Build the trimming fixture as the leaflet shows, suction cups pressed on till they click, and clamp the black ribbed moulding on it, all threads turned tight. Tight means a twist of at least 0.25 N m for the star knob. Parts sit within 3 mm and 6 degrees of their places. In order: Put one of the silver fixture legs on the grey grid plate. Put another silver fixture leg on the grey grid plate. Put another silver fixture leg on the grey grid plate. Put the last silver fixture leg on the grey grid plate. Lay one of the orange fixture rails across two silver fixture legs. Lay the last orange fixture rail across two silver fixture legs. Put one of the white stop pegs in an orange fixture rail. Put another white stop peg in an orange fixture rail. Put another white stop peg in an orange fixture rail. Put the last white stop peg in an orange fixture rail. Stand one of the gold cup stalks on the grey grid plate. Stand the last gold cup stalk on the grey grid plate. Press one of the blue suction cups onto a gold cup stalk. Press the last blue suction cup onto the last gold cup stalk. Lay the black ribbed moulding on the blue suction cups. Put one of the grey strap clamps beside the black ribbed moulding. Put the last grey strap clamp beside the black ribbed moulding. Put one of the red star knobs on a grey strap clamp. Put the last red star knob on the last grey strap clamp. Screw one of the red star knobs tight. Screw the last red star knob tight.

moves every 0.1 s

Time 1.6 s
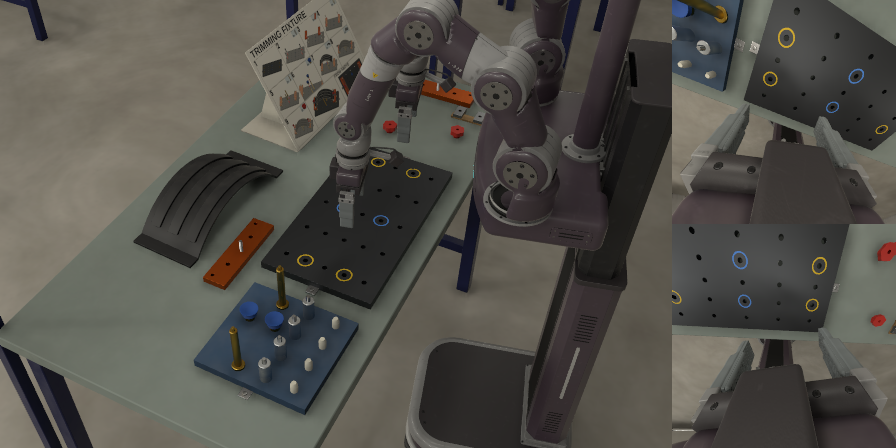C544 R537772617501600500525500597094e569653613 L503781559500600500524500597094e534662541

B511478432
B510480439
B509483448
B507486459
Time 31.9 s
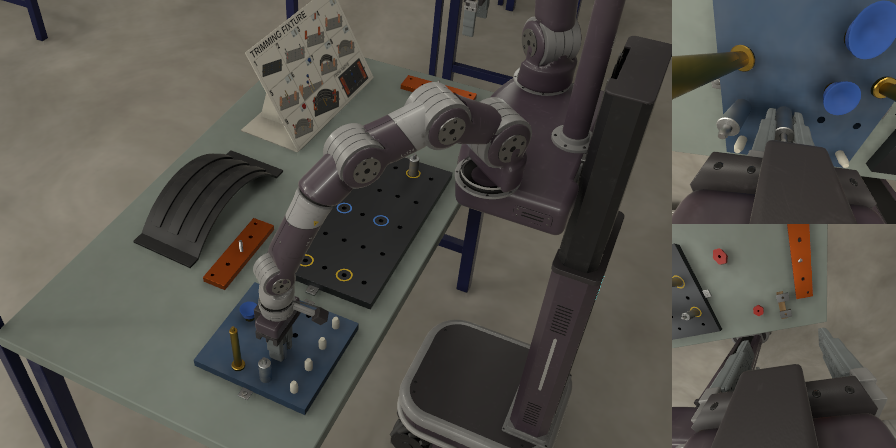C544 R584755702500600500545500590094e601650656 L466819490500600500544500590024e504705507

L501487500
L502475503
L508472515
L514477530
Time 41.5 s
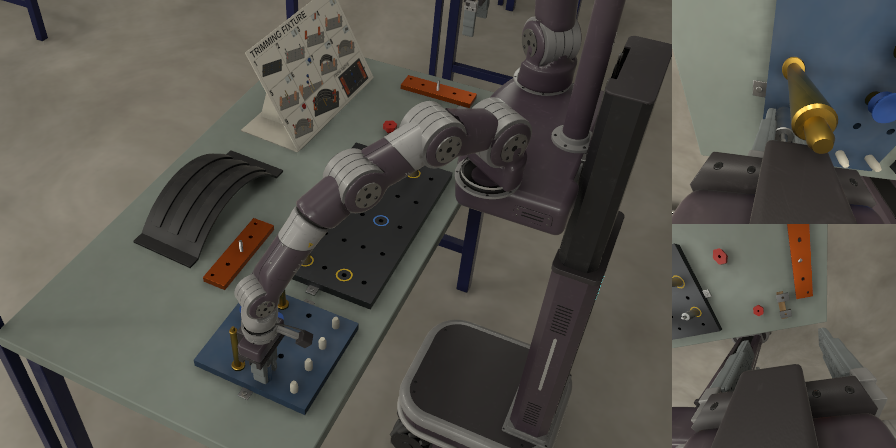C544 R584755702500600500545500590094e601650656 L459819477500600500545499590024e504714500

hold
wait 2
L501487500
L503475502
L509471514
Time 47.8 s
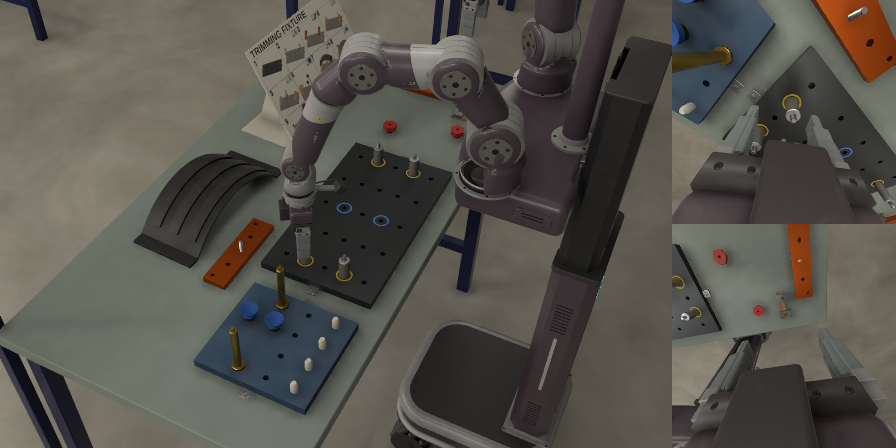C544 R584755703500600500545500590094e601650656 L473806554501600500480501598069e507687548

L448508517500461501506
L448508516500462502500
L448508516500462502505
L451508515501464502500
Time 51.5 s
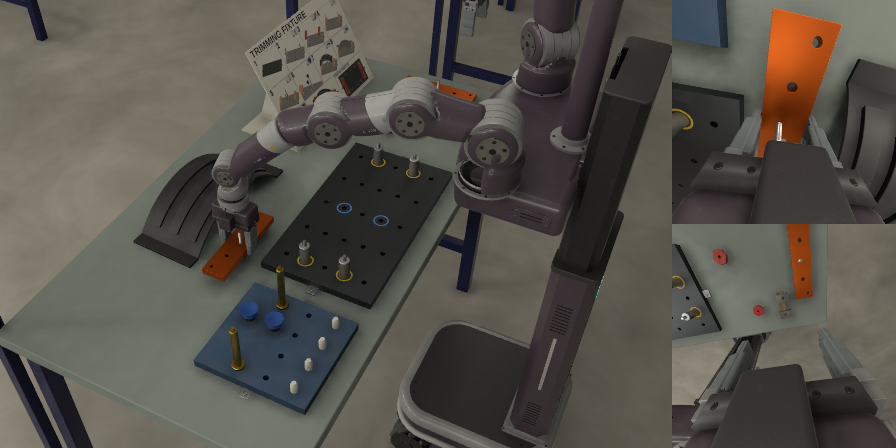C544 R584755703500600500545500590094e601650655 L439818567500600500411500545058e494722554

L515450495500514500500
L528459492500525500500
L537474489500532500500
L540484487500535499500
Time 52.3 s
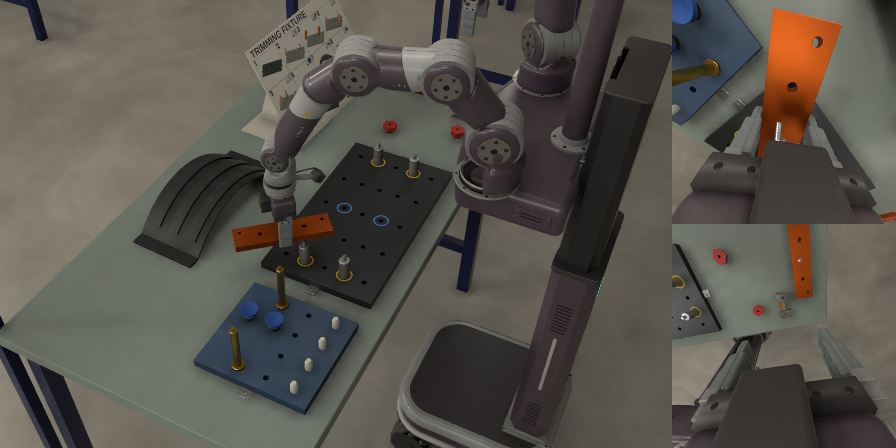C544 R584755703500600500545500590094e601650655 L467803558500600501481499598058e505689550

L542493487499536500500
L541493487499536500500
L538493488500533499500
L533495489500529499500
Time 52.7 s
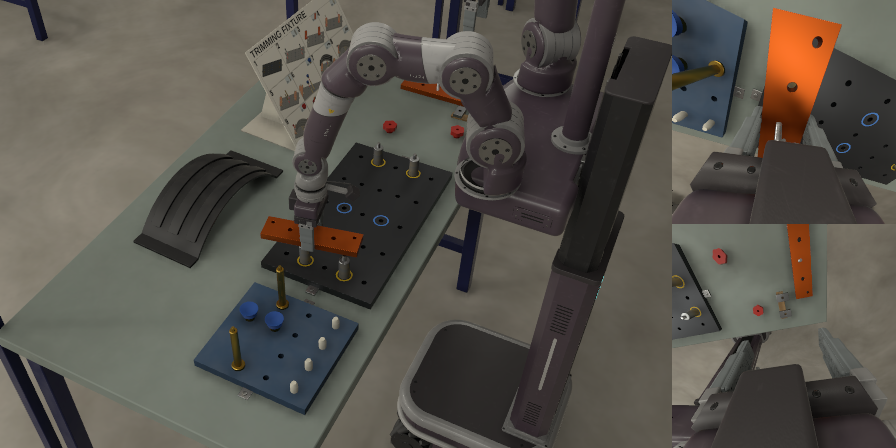C544 R584755703500600500545500590094e601650656 L483801553500600501530499595058e512681548

L523501492500520499500
L514507496500511499500
L506505498500505500500
hold
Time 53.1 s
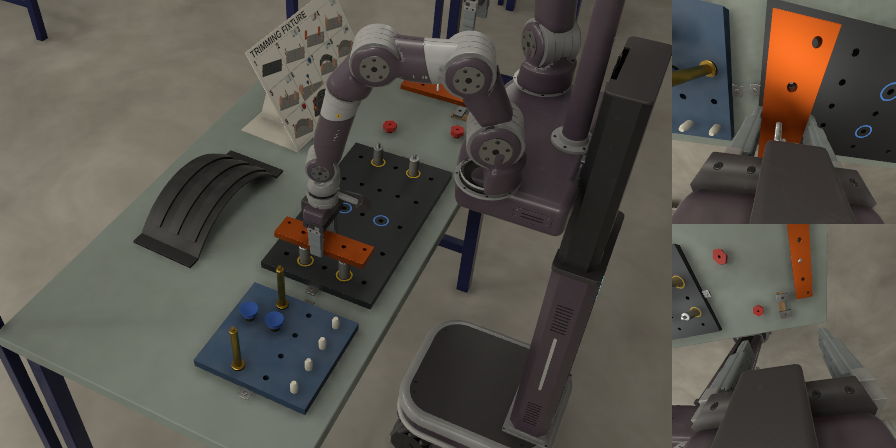C544 R584755703500600500545500590094e601650656 L488804551500600501545499589058e513681547

hold
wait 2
L501498500
hold
hold
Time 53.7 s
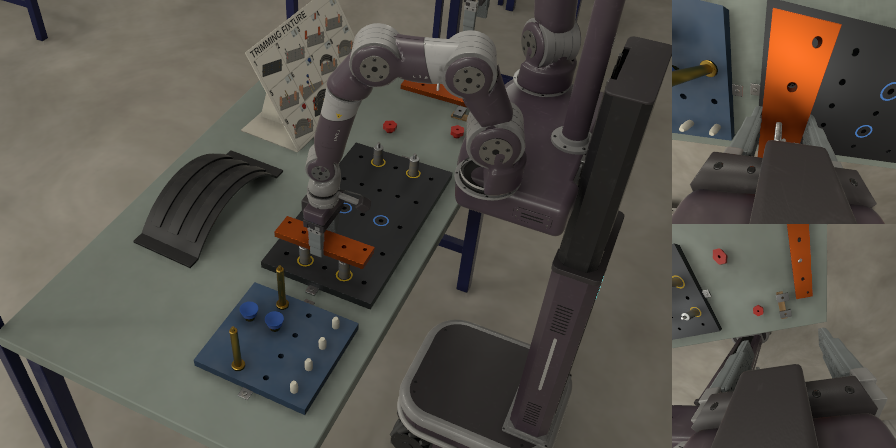C544 R584755703500600500545500590094e601650656 L488804551500600500545500589058e513681547

hold
L501501500
L502505500
L502506500
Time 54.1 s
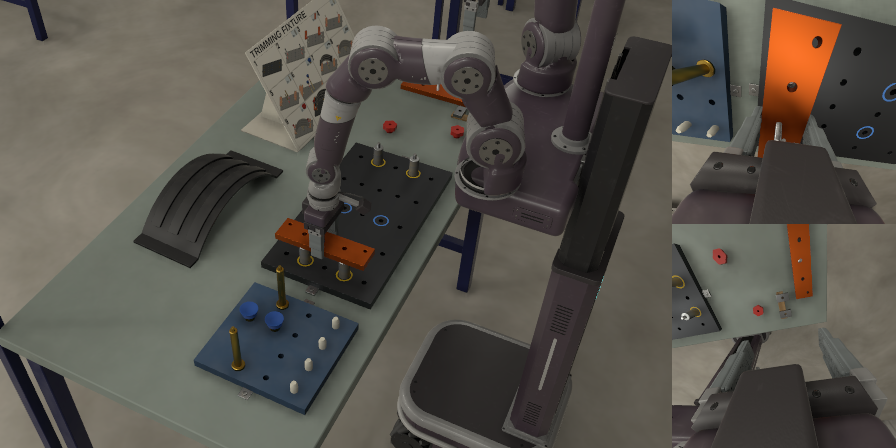C544 R584755703500600500545500590094e601650656 L489805551500600500545499589058e513682547

L501504500
L500502500
L501502500
hold
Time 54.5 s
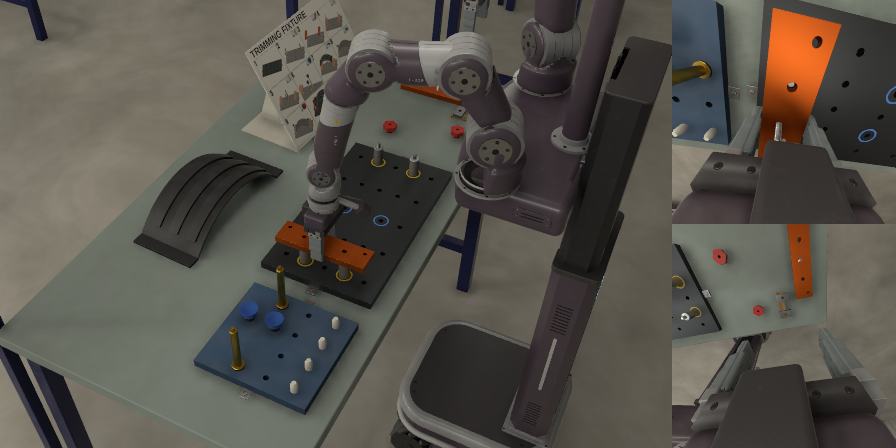C544 R584755703500600500545500590094e601650656 L489808551500600500545500589058e512684547

hold
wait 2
L501502499
L501506499
L501505500
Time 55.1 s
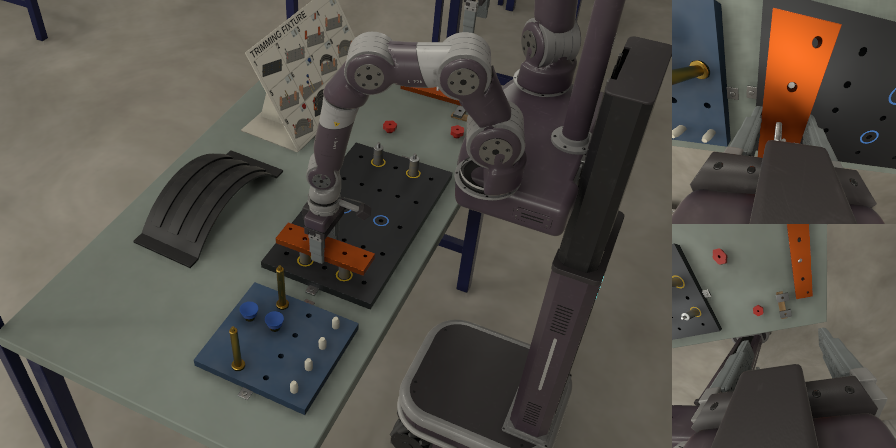C544 R584755703500600500545500590094e601650656 L489809551500600500545500589058e511686547

L500502500500500500516
hold
hold
hold
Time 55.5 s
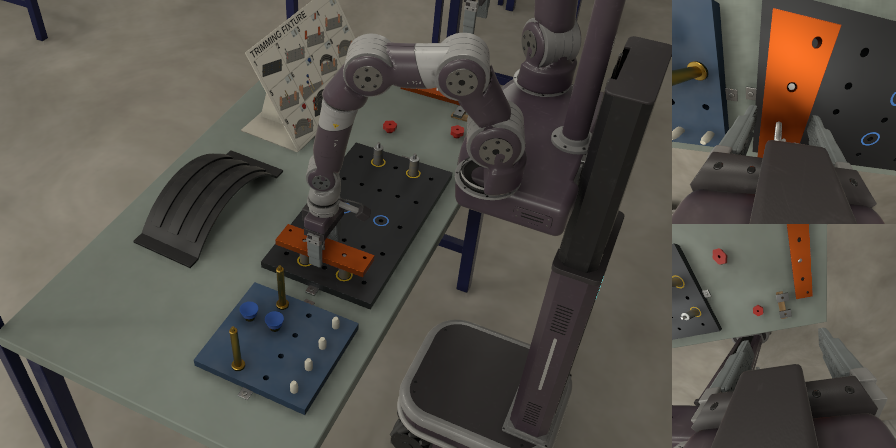C544 R584755703500600500545500590094e601650656 L489810551500600500545500589074e510686547

R500500500500502500500 L501497499
R500504502500508500500 L501487499
R499509504500516501500 L501475498
R498515507500526501500 L502464490
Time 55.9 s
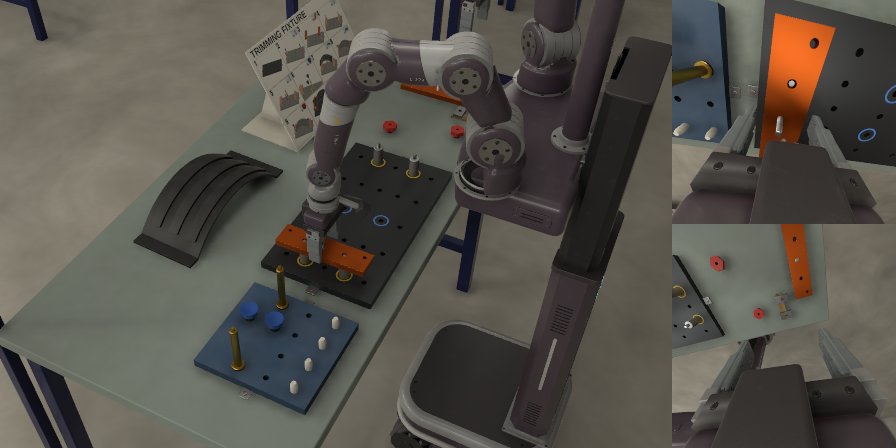C544 R584757703500600500551500586094e600651658 L488807551500600500545500589074e513682547

R497520510500533500497 L502457481
R497522512500537500500 L503454471
R496522512501538500500 L503454465
R496522511501538500500 L504455463
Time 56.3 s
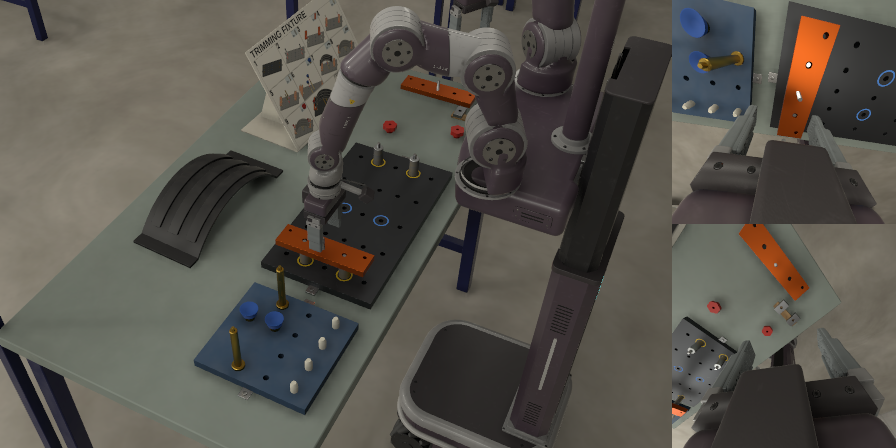C544 R582765708500600499585500552091e597657666 L489789543500600501545499589074e522668539

R496522511501537500500 L503456462
R496522512501538501500 L503456462
R496523512501538501497 L504456463
R496523512501538500500 L504458465
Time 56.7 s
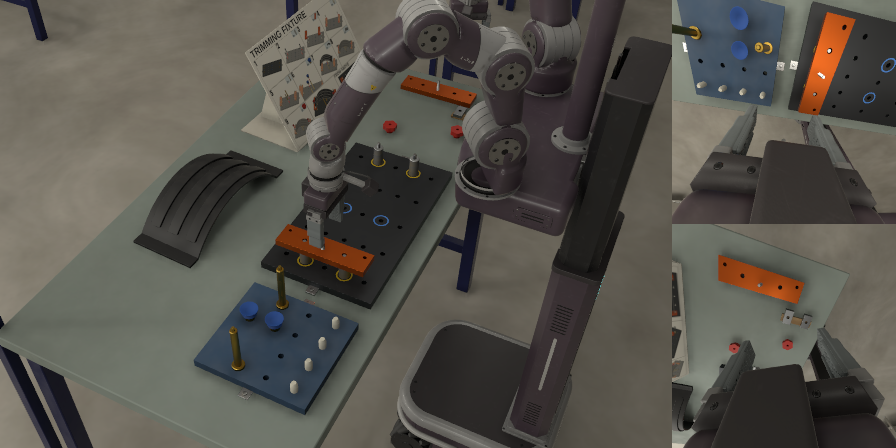C544 R580775713500600499600500500091e594664674 L490771528499600501545499589074e534657532

R496522512501538500500 L503463468
R496522512501538501500 L502471475
R496522512501537501500 L502480482499499499500
R496522511501537500500 L502489490
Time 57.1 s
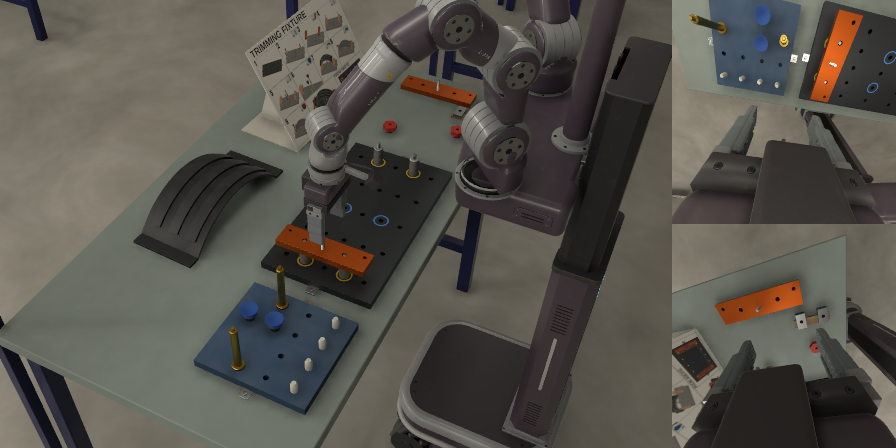C544 R578786719500600499582499442088e592672681 L491756516500600501545499589074e540652530

R496522512501538500497 L501496496
R495522512501538500500
R496522512501538501500
R496522512501538501500
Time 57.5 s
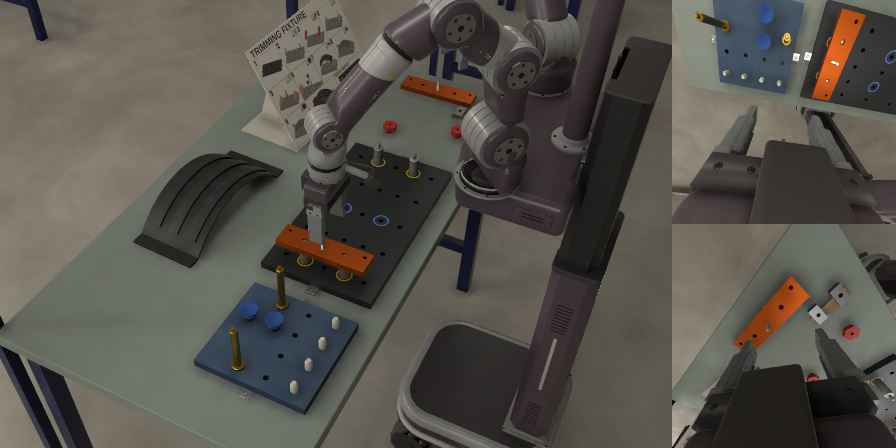C544 R576796724501600499539499408085e590682686 L491755515500600501544499590074e540652530

R496522512501538500500
R496522512501538500500
R496522511501537500497
R496521510501534501500
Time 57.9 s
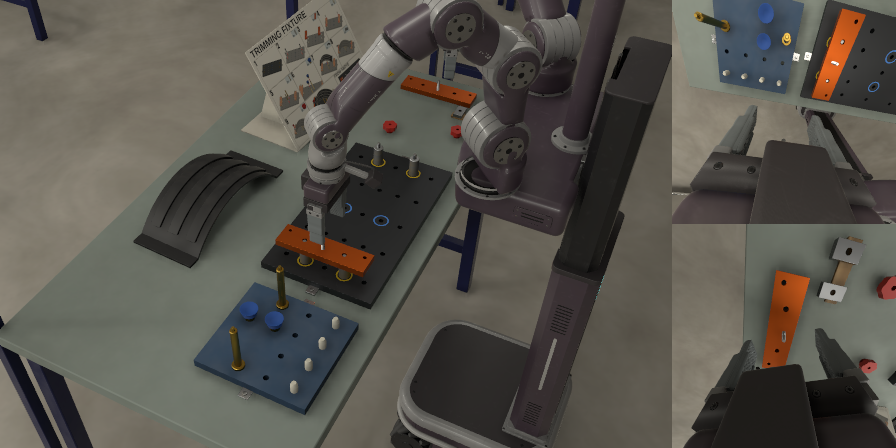C544 R574804728501600499492499400085e588692691 L491755515500600501544499590074e540652530

R497519509501530501500
R498517506501521500500
R499515503501512500500
R500510501501505500500
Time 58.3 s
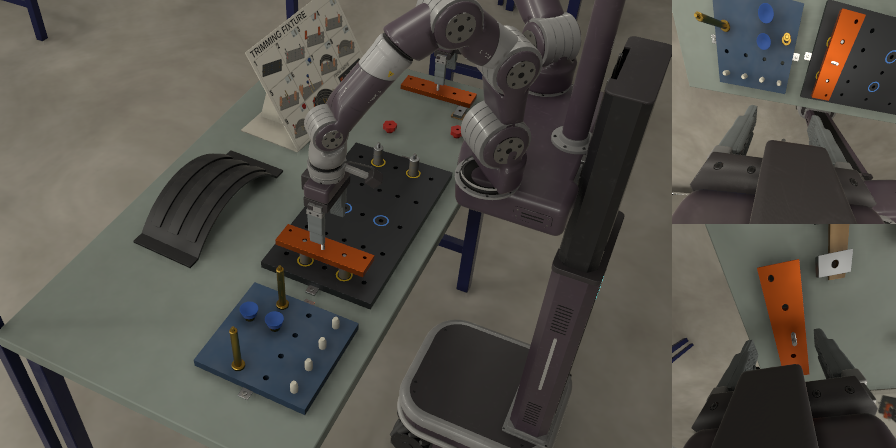C544 R573812732501600499456500410082e587700694 L491755515500600501544500590074e540652530

hold
hold
hold
hold
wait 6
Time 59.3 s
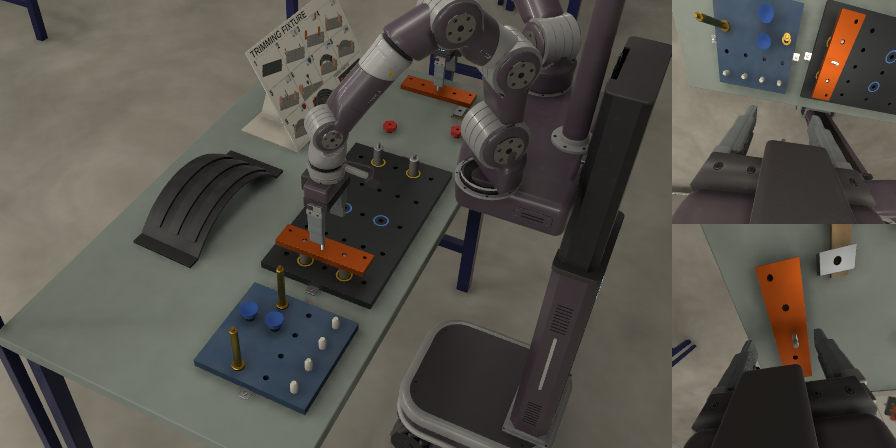C544 R573814732501600500454500411082e587701694 L491755515500600500544500590074e540652530

R493505498
R487513497499499501500
R489521497
R496525498
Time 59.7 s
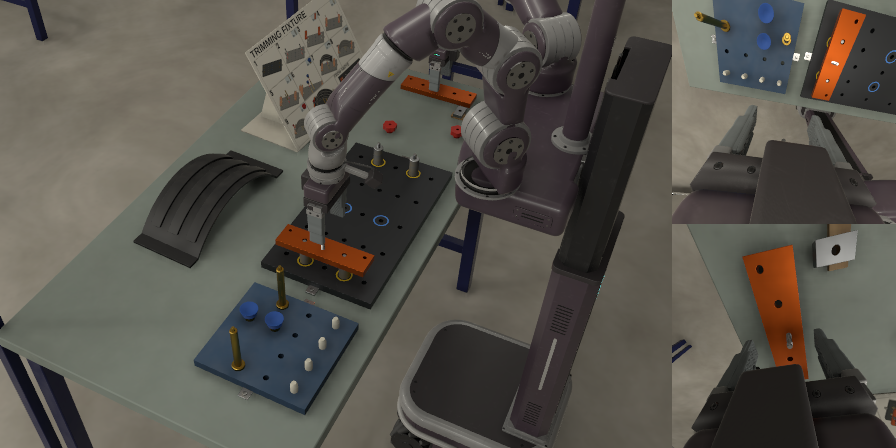C544 R569818732500600499455499411082e584706694 L491755515500600501544499590074e540652530

R500523499
R501518499
R501510499
hold
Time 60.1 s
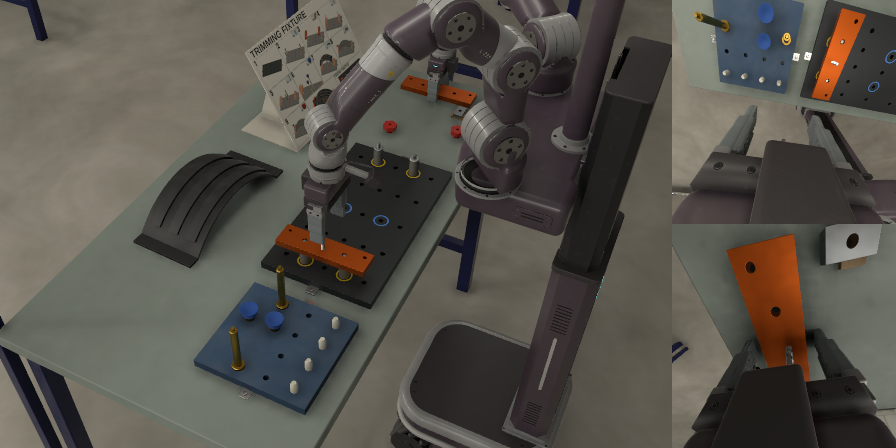C544 R569828731500600499455499411082e584713695 L491755515500600500544500590074e541652530

hold
hold
R500499500500500500464
hold
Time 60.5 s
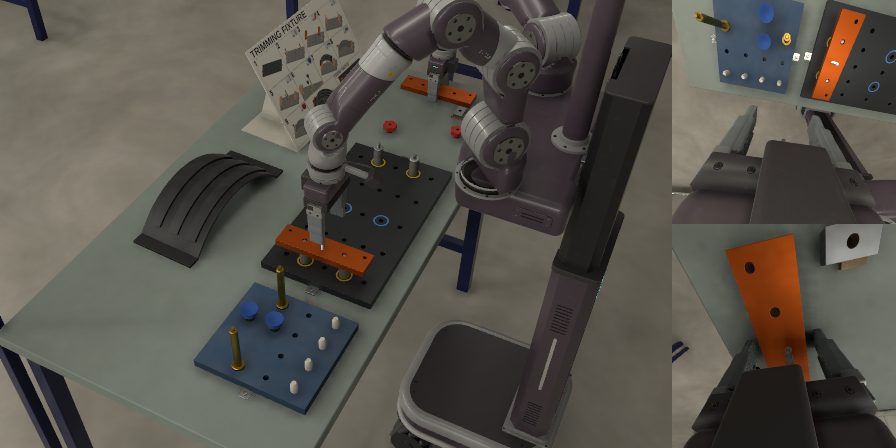C544 R569828731500600499454499411068e584713695 L491755515500600500544500590074e540652530

hold
hold
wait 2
R501487499
R500475498500499500500
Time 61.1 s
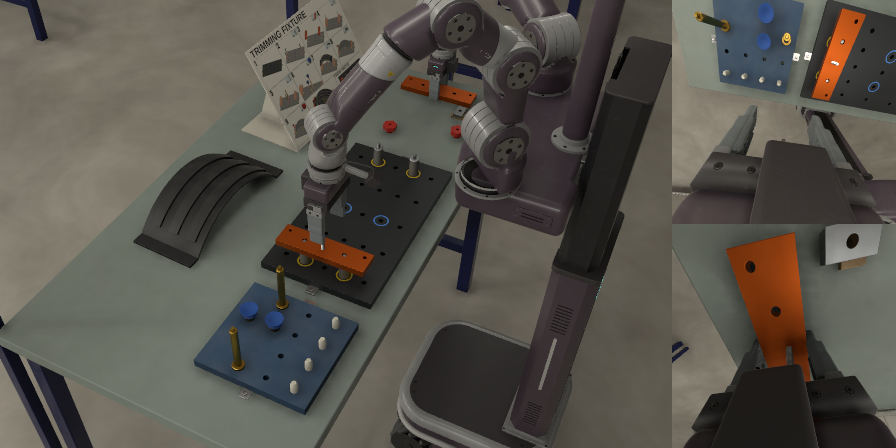C544 R569827731500600499455499411058e584712695 L491755515500600500544500590074e540652530

R497462493500493500500
R494457484500485500500
R490466473500474500500
R487480465500467500500
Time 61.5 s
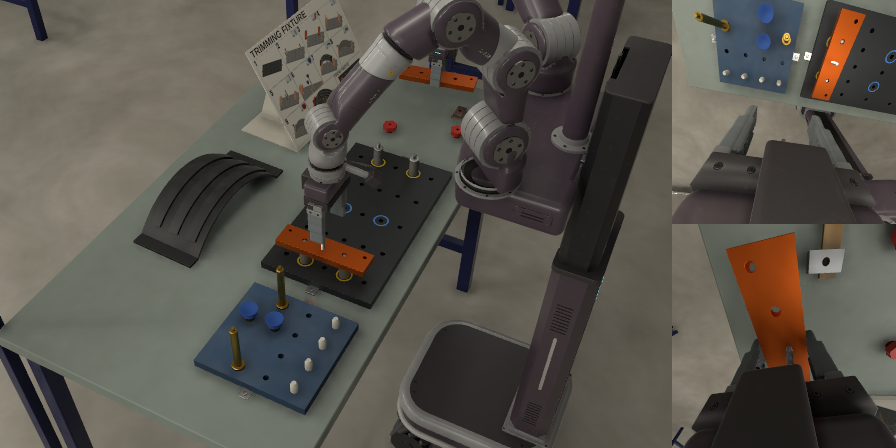C544 R567812726500600500474500403058e583697690 L491755515500600500544500590074e541652530

R485490460500463500500
R485491461500462500500
R485492460499462500500
R485492460499463500500
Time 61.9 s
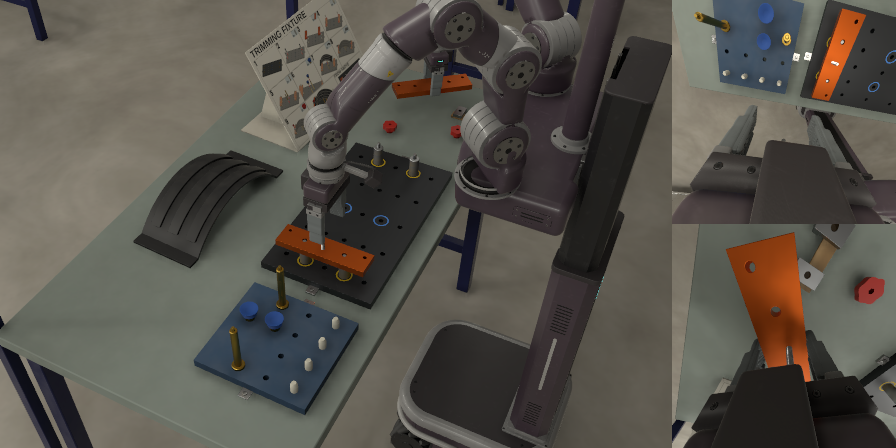C544 R560810710500600500528500404058e577690683 L491755515500600500544500590074e541652530

R485492460500463500500
R485492460500462500500
R485492461500462500500
R485493461499463500500
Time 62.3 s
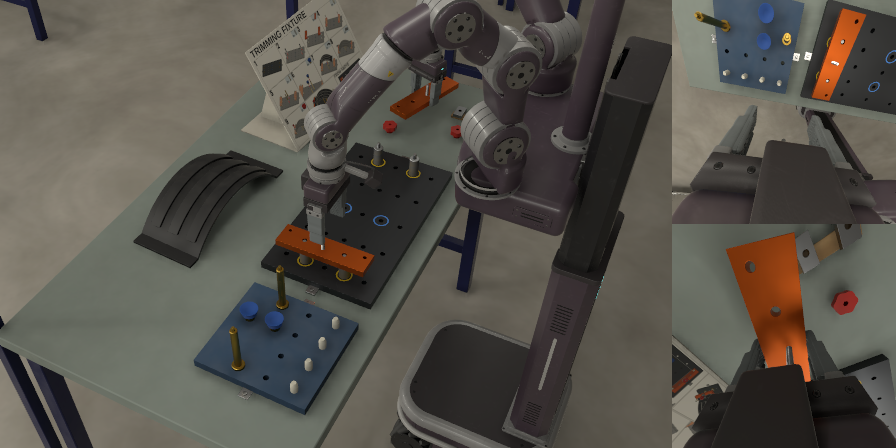C544 R554807693500600501574500433058e570685674 L491755515500600500544500590074e541652530

R485493461499463500500
R485493461500462500500
R485492461500462500500
R486493460499462500500
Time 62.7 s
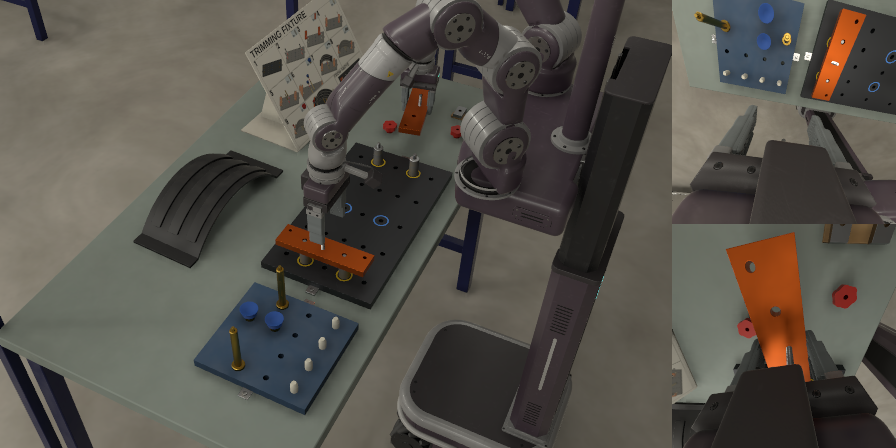C544 R548805678501600501598500481058e564681664 L491755515500600500544500590074e541652530

R486493460499462500500
R485493461500462501500
R485493461500463501500
R485492461499463500500
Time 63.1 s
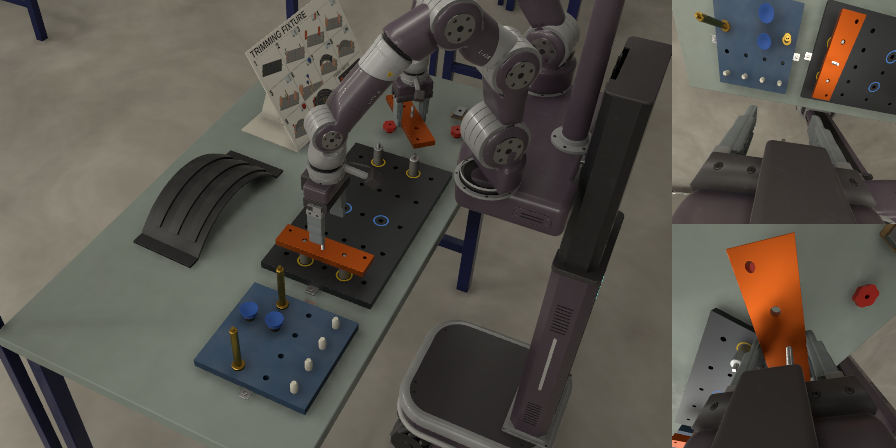C544 R542803661500600501594500534058e559679652 L491755515500600500544500590074e541652530

R485492460499462500500
R485493461500463500500
R486494464500466500500
R488495469499470500500
